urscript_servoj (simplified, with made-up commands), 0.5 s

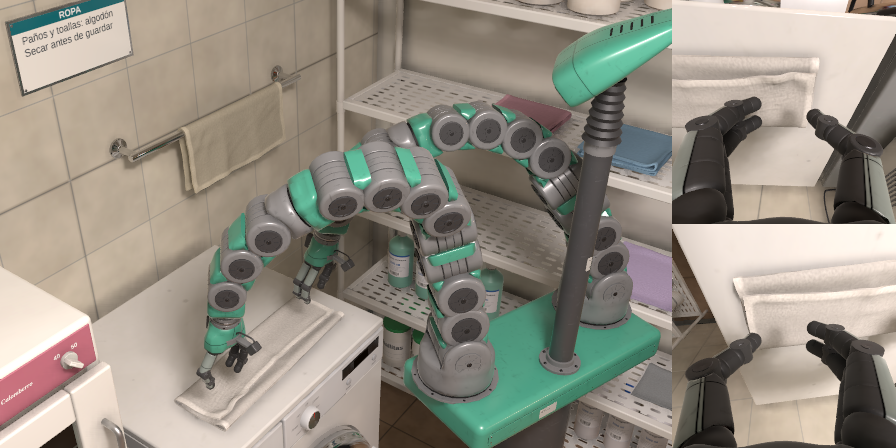R joints -71 12 7 19 -17 19 -43, 372 373 953, 15 17 -97, -37 92 10, 50, tips 0 -34 146, 12 33 146, -12 33 146. L joints 66 5 9 27 -14 17 -132, 236 670 952, 14 6 -99, -36 93 0, 50, tips 0 34 145, 12 -33 147, -12 -33 147. Camera -899 1139 2051, 71 -46 -53, -55 -84 0
right: servoj([-1.2347, 0.2035, 0.1188, 0.3237, -0.2907, 0.3394, -0.7420])
right: rq_move(154)
right: set_thumb([0.000, -0.034, 0.146])
right: set_index([0.012, 0.033, 0.146])
right: set_middle([-0.012, 0.033, 0.146])
left: servoj([1.1494, 0.0837, 0.1577, 0.4752, -0.2436, 0.2965, -2.3054])
left: rq_move(154)
left: set_thumb([0.000, 0.034, 0.145])
left: set_index([0.012, -0.033, 0.147])
left: set_middle([-0.012, -0.033, 0.147])

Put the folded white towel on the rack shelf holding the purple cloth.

right: servoj([-1.2150, 0.2321, 0.1125, 0.3194, -0.3053, 0.3244, -0.7720])
right: rq_move(121)
right: set_thumb([0.000, -0.043, 0.146])
right: set_index([0.012, 0.042, 0.146])
right: set_middle([-0.012, 0.042, 0.146])
left: servoj([1.1371, 0.1094, 0.1726, 0.4858, -0.2328, 0.2528, -2.2731])
left: rq_move(123)
left: set_thumb([0.000, 0.043, 0.145])
left: set_index([0.012, -0.042, 0.147])
left: set_middle([-0.012, -0.042, 0.147])
